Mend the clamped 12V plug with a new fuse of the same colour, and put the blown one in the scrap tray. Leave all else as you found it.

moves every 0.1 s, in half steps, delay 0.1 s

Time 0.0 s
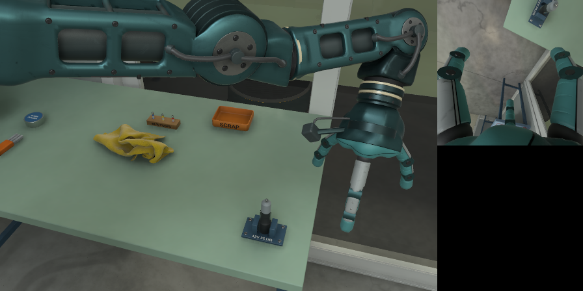C539 R553620370500600500541500591148t500416653i573542653m427542653e499552364

hold
R500494500e500494500
R500480500e500480500
R500464500e500466500
R500452500e499464498
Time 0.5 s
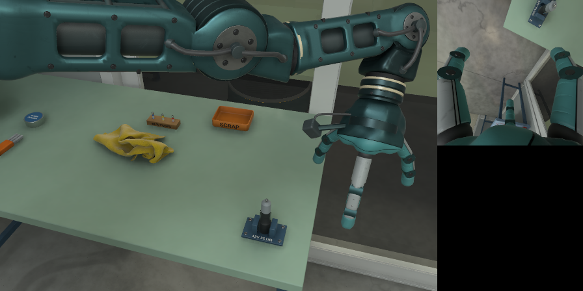C539 R553616370500600500541500591148t500416653i573542653m427542653e499548364

R497448499e500458500
R497452499e500456500
R500462500e500454500
R500482500e500470500
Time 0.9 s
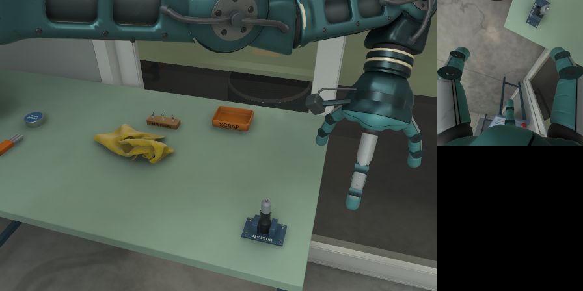C539 R553606370500600500541500591148t500416653i573542653m427542653e499539364

Re499486498
hold
hold
R503510505504508495500t500502500i499499500m501499500
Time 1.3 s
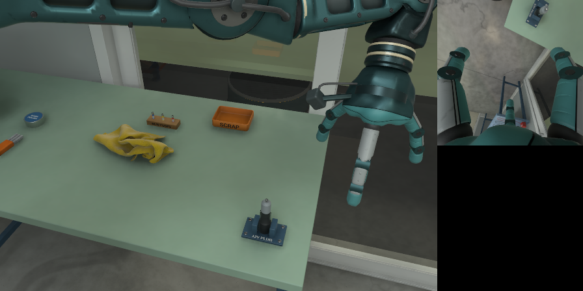C539 R553606370500600500541500591148t500416653i573542653m427542653e499537364

R505522511508516490500t500507500i494497500m506497500
R510540518513530487500t500512500i490494500m510494500
R514552524519542482500t500511500i490494500m510494500
R512556528520554479500t500508500i491495500m509495500
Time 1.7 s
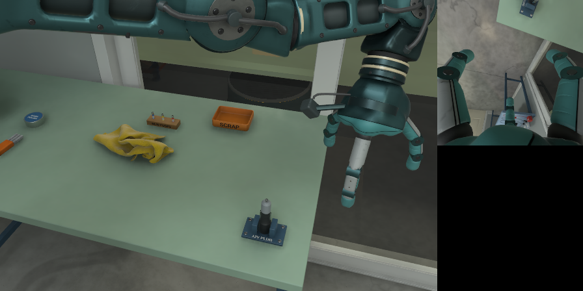C539 R555613373510599508558488581129t500427653i563536653m437536653e498541362

R507558532519560482500t500505500i491495500m509495500
R503548532519566485500t500504500i491495500m509495500
R496542529518570490500t500505500i491495500m509495500
R485536527513570498500t500507500i491495500m509495500
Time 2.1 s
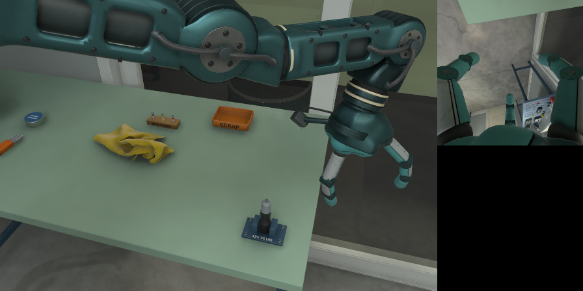C539 R556624380526596511585472544109t500434653i553531653m447531653e494552361

R479528529511570502500t500508500i490494500m510494500
R470524528507570507500t500509500i490494500m510494500
R465520527504570509500t500508500i496498500m504498500
R462514526503570512500t500508500i496498500m504498500
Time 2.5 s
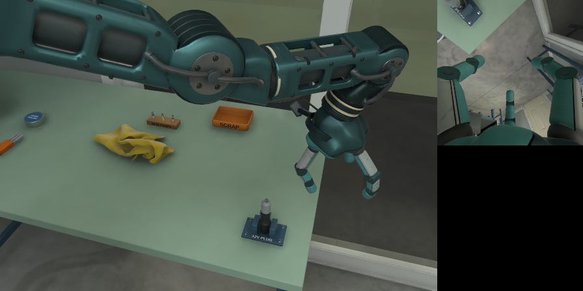C539 R551628385526596505596474502088t500443653i543525653m457525653e492556361

R458512527502568513500t500508500i497498500m503498500
R457506525500566514500t500499500i499500500m501500500
R457506522497564514500t500509499i486492497m514492497
R459506521496564512500t500503500i499499500m501499500
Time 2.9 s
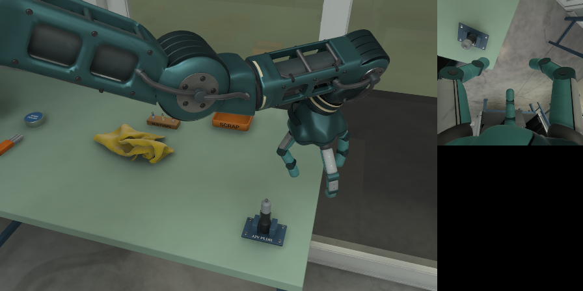C539 R541631390515599493586483451077t500449653i539522653m461522652e486564362

R460506520495564511500t500505500
R462506519493562507500
R465508517492562503500
R467510515492562498500
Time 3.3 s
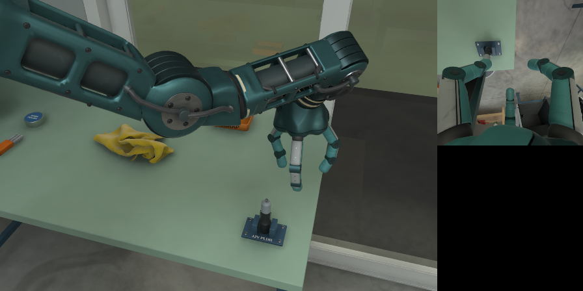C539 R533632394505599484557484419074t500454653i539522653m461523653e480572363

R467512515494564495500
R469510514495560493500
R471508515497554492500
R477506513500542493500
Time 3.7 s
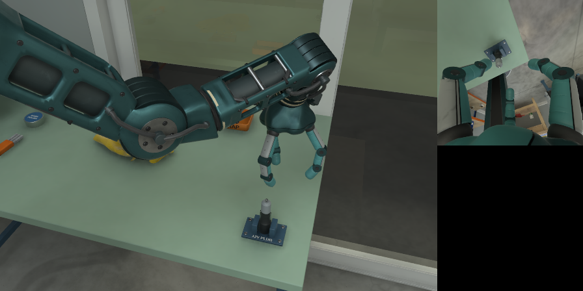C539 R527634397501598479518479404074t500454653i539523653m461523653e471580362

R484504509501530494500
hold
R498500501
R500500500500500500500
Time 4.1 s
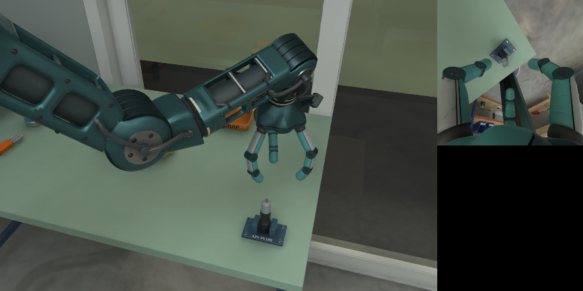C539 R525635398501598479504479402074t500454653i539523653m461523653e468583362

hold
R500502500t500503500i497498500m503498500
R495508496503500501500t500509500i492496500m508496500
R490518492504500499500t500512500i489494500m511494500
R485534486509500499500t500513500i489494500m511494500
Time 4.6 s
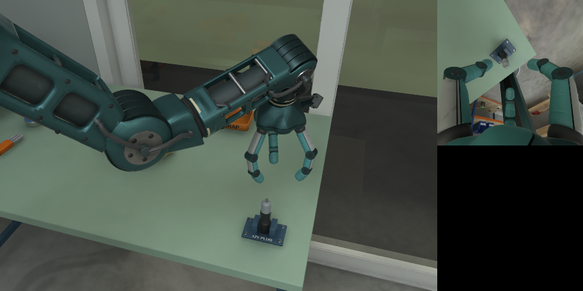C539 R524636398500598480504480402064t500460653i535520653m465520653e466584361

R481548484512500499500t500513500i489493500m511493500
R480558485513502501500t500505499i494496498m506496498
R484560487510502500500t500517493i478487490m522488490
R490556492t500504500i496498500m504498500
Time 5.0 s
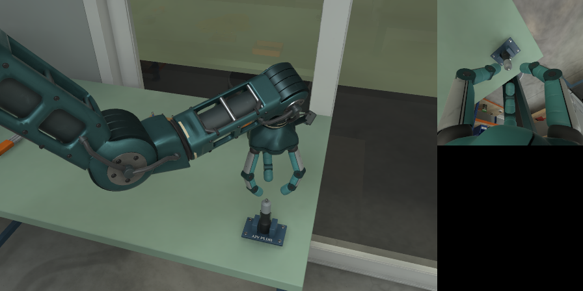C539 R521646395500599488503488401037t500473652i523513652m477513652e461589356

R496546498t500511497i487493495m513493495
R500532500t500495503i507504504m493504504
R500520500
Ri508505504m492504504
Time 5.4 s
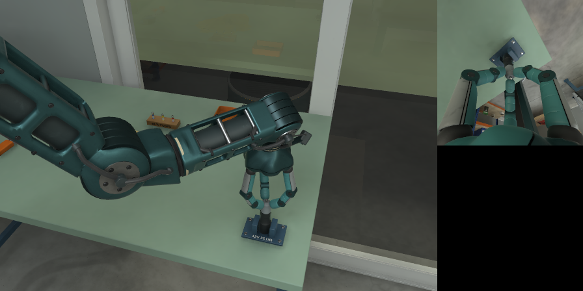C539 R520654395500599489503489401021t500480651i516509650m484509650e461589355

hold
Ri501501501m499501501
hold
Rt500502500i497498500m503498500
R500500500500498500500t500504501i495497500m505497500
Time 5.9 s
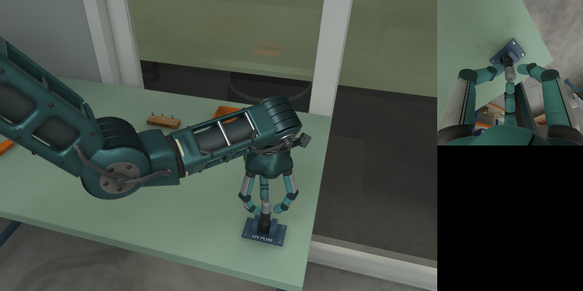C539 R520655395501599489503489401032t500476652i521512653m479512653e461589355

Ri495497500m505497500
Rt500505500i495497500m505497500
Rt500506500i495497500m505497500
R502500499500498500500t500506500i495497500m505497500
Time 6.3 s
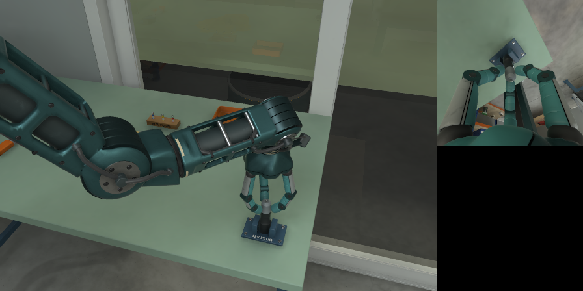C539 R520655395501599489504489401020t500481653i516509653m484509653e461589355

Rt500506499i499499499m501499499
R500500500500498500500t500512493i484491490m517490490
R500500500500492500500t500524485i470483477m531482477
R499500498500454500500t500532477i461478464m539477464
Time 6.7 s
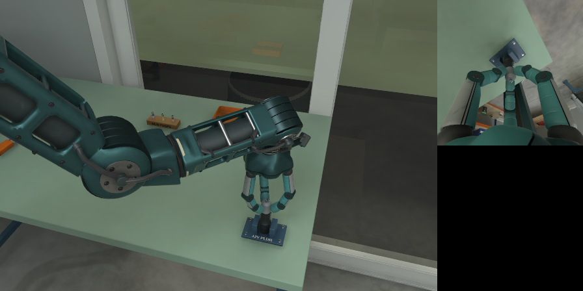C539 R520655395501599489506489401015t500485653i514508653m486508653e461589355

R499498498500412500500t500531479i462478465m538478465
R499498498500386500500i462478466
R501498497501382502500
R501498497501382502500
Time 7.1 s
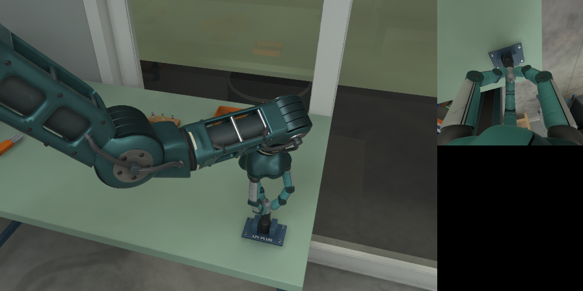C539 R520656395507599492562489422013t500486652i513508652m487508652e469583359

R501498497498384501500
R502496499498384501500
R502496499498382501500
R502496499500382500500
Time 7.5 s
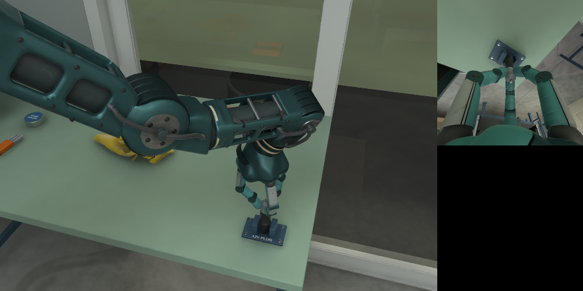C539 R520655394510599500599490493013t500486652i513507652m487507652e476574366

R502496499499382498500
R503496498499384498500
R503496501499384498500
R503498501499384498500
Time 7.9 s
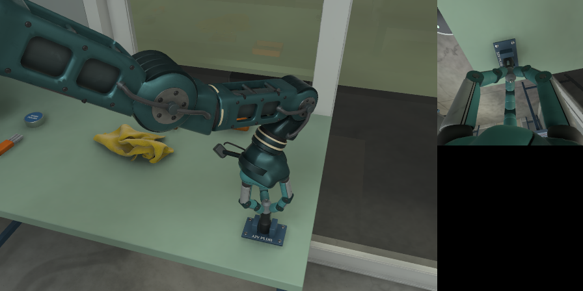C539 R520655394507599508572490569013t500486652i513508652m487507652e475573370

R503498501500384500500
R503496501500382500500
R503496501499382498500
R502498503501384497500
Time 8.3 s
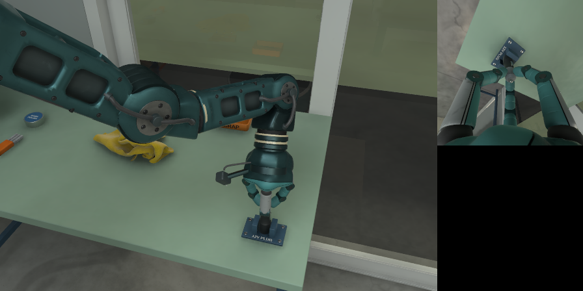C539 R520655394499599511497489599013t500486652i513508652m487507652e466581368

R501498502502384499500
R501496502500384500500
R501498502500384500500
R501498502500384500500
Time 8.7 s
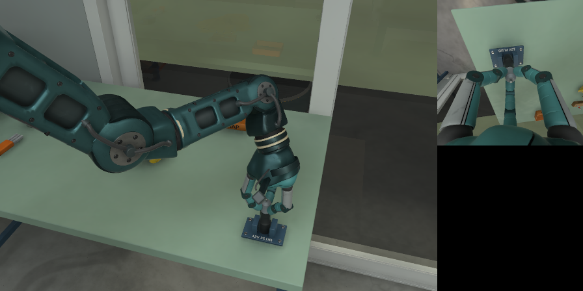C539 R520655394492599506425490565013t500486652i513508652m487507652e458589363

R499496503502384499500
R499496503502384499500
R499498503502392499500
R500496500502430499500
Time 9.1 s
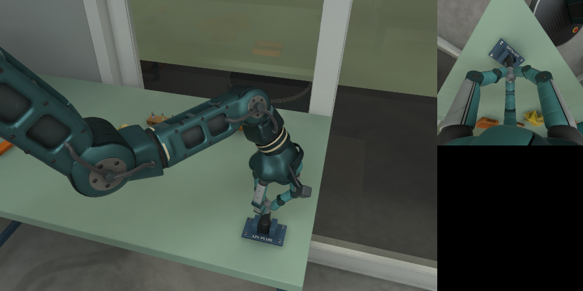C539 R520655394489599499401489489013t500486652i513508652m487507652e453593357

R500496500502472499500
hold
hold
Rt500523486i469483477m531483477
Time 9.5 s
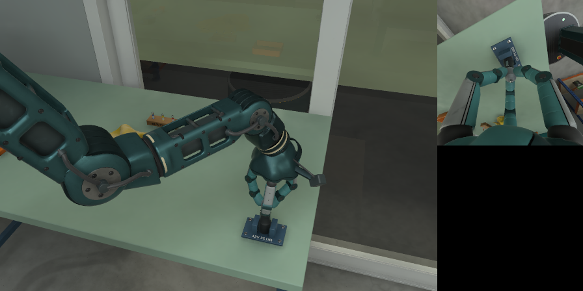C539 R520655394490600497406490468013t500486652i513508652m487508652e453593356

Rt500508496i488494494m512494494
R500496500498502501500t500499500i501500500m499500500
Rt500499500
R500498500500502500500t500499499i501501499m499501499
R500498500500510500500t500498499i501501499m499501499
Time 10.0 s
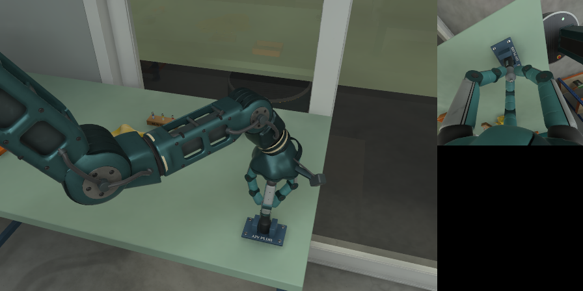C539 R520655395490599497405490469018t500483652i515509653m485509653e453593356

R499500498500548500500t500495500i503502499m496502499
R498500497500588500500i503502500m496502500
R499500498500610500500
R500500500498616501500m499501500
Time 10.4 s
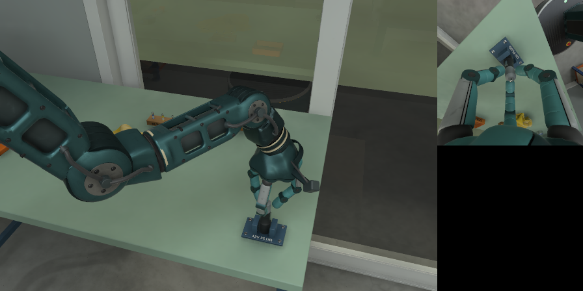C539 R520655394490599502401490510026t500479652i518511652m481511652e454591359

R500500500500618500500
R498500501500616500500
R500500500500616500500
R500500500498616501500
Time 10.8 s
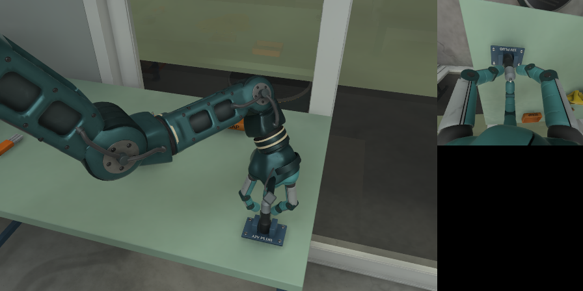C539 R520655394494599509441489580027t500479652i519511652m481511652e461586366

R499500498498618501500
R500500500500616500500
R500500500500616500500
R498498501500616500500
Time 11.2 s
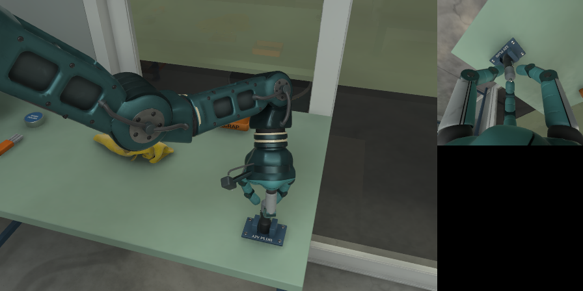C539 R520655394502599510519489598027t500479652i519511652m481511652e471577370

R500498500500616500500
R499500498500616500500
R500500500500616500500
R500500500501616502500
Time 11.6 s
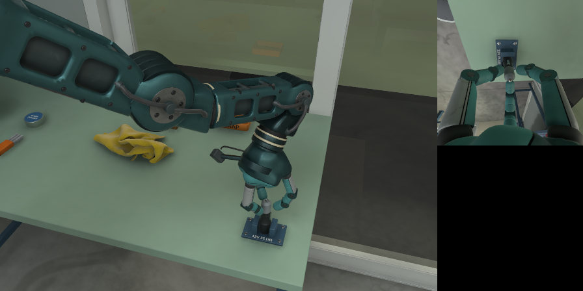C539 R520655394509599505585489552027t500479652i519511652m481511652e476572369

R500498500501616502500
R500500500500616500500
R500500500500616500500
R498500501502616499500
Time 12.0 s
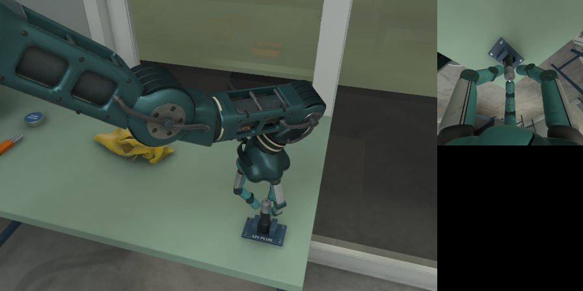C539 R520655394510599498598489482027t500479652i519511652m481511652e475576364

R500500500502616499500
R500500500500616500500
R500500500500616500500
R500500500502608499500
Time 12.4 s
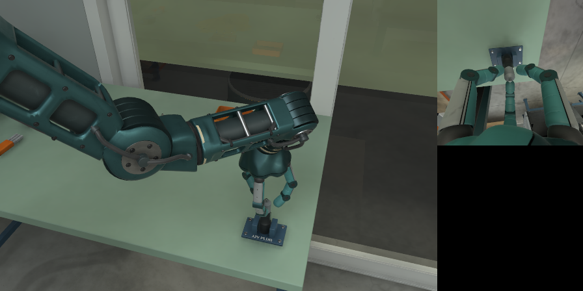C539 R520655395504599490544489411027t500479652i519511652m481511652e465587357

R498500501502570499500
hold
R500500500500504500500
hold
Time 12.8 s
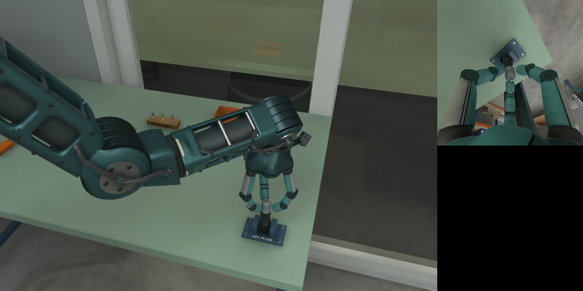C539 R520655395501599490504490401027t500479652i519511652m481511652e461589355

Rt500502500i498499500m502499500
Rt500504500i496498500m504498500
hold
R500500500500498500500t500504500i496498500m504498500
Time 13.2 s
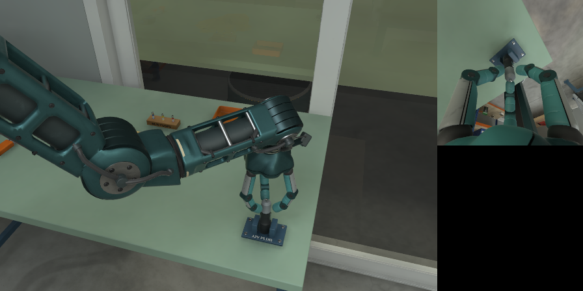C539 R520655395501599490504490401022t500481652i517510652m483510652e461589355

Rt500504500i496498500m504498500
R500500500500498500500t500499500i496497500m499500500
R500500500500490500500t500502499i497498498m504498498
R500502500500454500500t500507497i491495495m510494495
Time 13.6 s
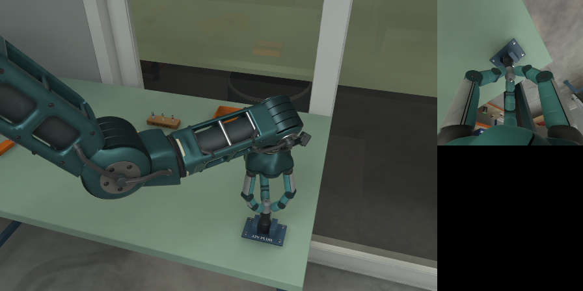C539 R520655395501599490506490401018t500482652i514508653m484509653e461589355

R497500499500412500500t500510496i489494494m513493494
R497500499500390500500i490494494m511493494
R500500500498384501500t500510495i488493493m512493493
R500498500498384501500t500511495i486492492m513492493
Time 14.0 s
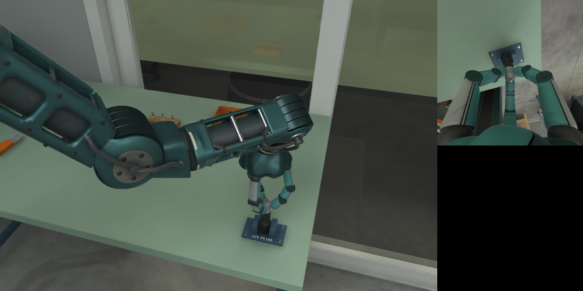C539 R520655395507599492562489422015t500484652i513508652m486508652e469583359

R499498498500384500500t500512494i485491491m515491491
R502498499500384500500
R502498499500382500500
R502498499500384500500
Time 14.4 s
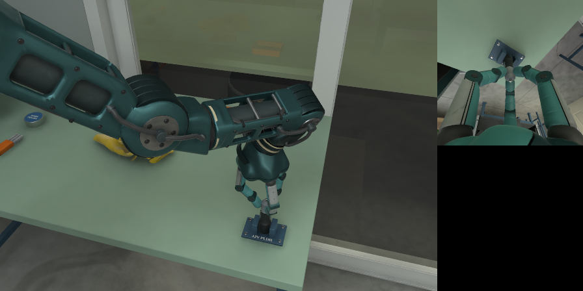C539 R520655394511599499599489493015t500484652i513508652m486508652e476575365

R502498499500384500500
R502498499499384498500
R503498501499384498500
R503498501499384498500
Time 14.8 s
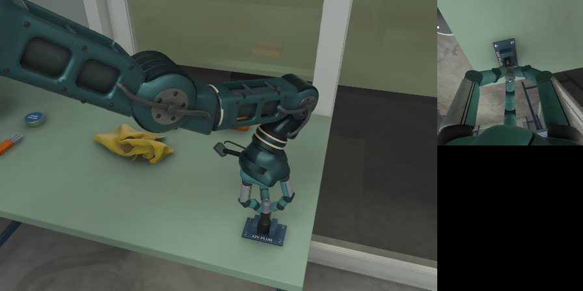C539 R520655394508599508572489569015t500484652i513508652m486508652e474574370

R503498501500384500500
R503498501499382498500i486491491m514491492
R503498501499384498500
R504498502499384498500
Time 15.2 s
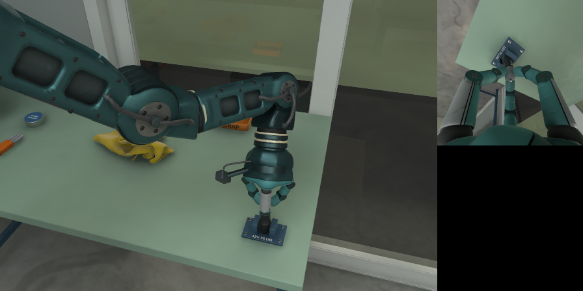C539 R520655394499599511497489599015t500484652i513508652m486508652e466581368

R504498502500384500500
R502498503502384499500
R501498502502384499500
R501498502502384499500
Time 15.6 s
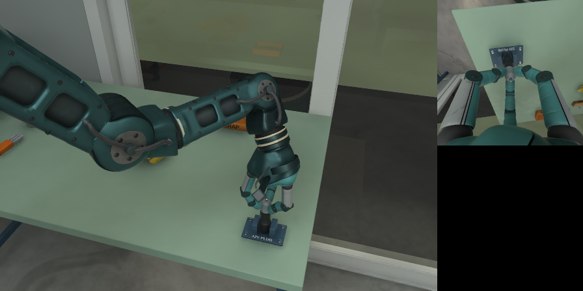C539 R520655394492599507425489565015t500484652i513508652m487508652e457589363

R501498502500384500500
R501498502500384500500
R501498502502392499500
R501498502502430499500i486490491m513491492
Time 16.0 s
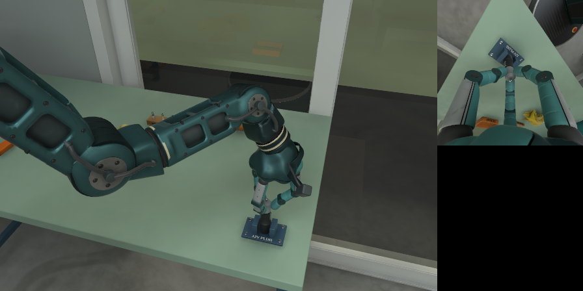C539 R520655394489599498401489489015t500484652i513508652m486508652e453593357

hold
Ri486490491m514491492
R501498502500500500500i486490491m514491492
Ri486490491m514491492
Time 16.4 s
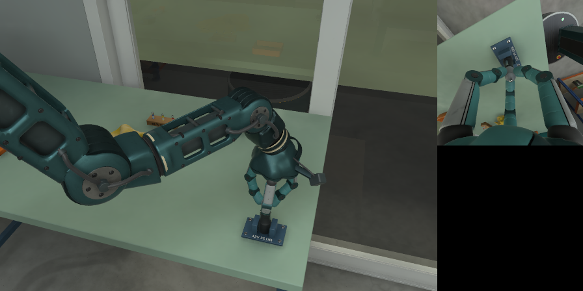C539 R520655394490599497406490468015t500485652i513508652m486508652e453593356

Ri486490491m514491492
Rt500509496i489492494m510493494
Rt500503499i496497498m504497498
R501498502500502500500t500499500i501500500m499500500
Rt500499500
R500500500498510501500t500498500i501501500m499501500
R499502498498548501500t500497500i501500499m498501500
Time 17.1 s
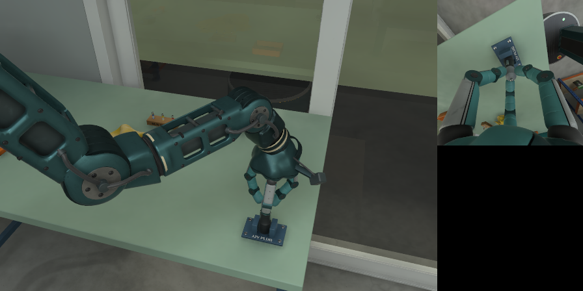C539 R520654395491600497405490469019t500483652i516509653m485509652e453593356

R498502497498590501500i501501499m498501500
R499502498500612500500
R499500498500616500500t500499500i502501500
R500500500500618500500t500498500m499501500
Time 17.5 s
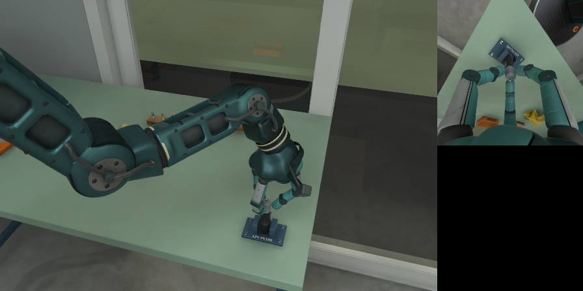C539 R520655394490599504405489530023t500481652i517510652m483510652e456590361

R500500500500618500500
R500500500498616501500m499501500
R499500498498616501500
R500500500500616500500
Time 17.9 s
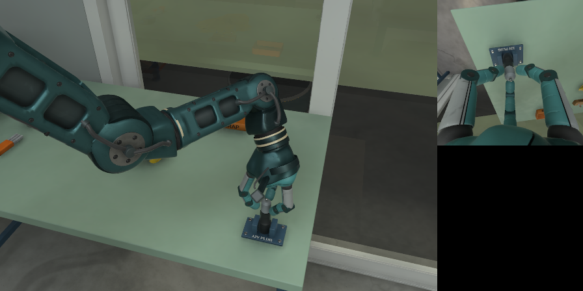C539 R520655395495599510459489590026t500479652i518511652m482510652e464583367

R500500500500616500500
R500498500500616500500
R499498498500616500500
R499500498500616500500
